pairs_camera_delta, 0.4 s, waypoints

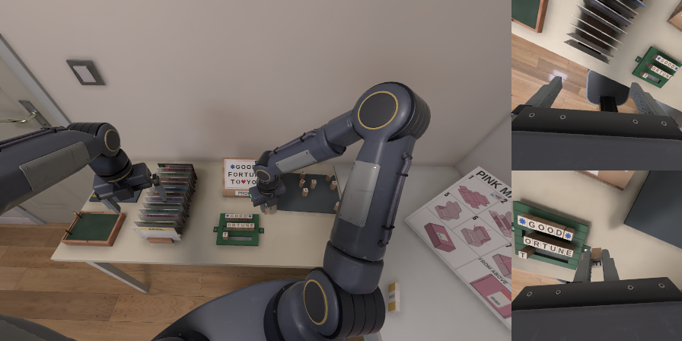R 37 132 765, 1 65 76, 92 -30 24, 16. L -314 86 584, 0 65 76, 94 -25 22, 110. Base. Camera 776, 0 -65 -76

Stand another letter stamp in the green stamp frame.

R: position x=-103 y=+17 z=-15 rotation rx=-0.2 ry=-27.7 rz=-32.3 grip=-16 | L: position x=+0 y=+0 z=+0 rotation rx=+0.1 ry=+0.0 rz=+0.0 | base forward=+0 left=+0 turn_left=+0.0
